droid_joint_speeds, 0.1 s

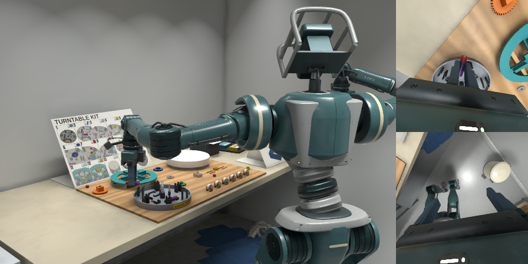R joints 124 74 -93 126 -63 108 -123, 306 -293 263, -1 0 -100, 0 -100 0, 110. L joints 99 117 -99 107 -95 90 -121, 225 585 82, 1 2 -100, 93 -37 0, 13. Torso joints 386. Base. Camera -1096 687 531, 95 -25 -20, -25 -97 1

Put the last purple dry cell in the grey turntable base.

[-0.02, 0.01, -0.01, 0.02, -0.02, -0.02, 0.00, 0.00, 0.05, 0.51, -0.04, 0.82, -0.07, 0.06, -1.11, 1.00, 0.010, 0.000, 0.000, 0.00]
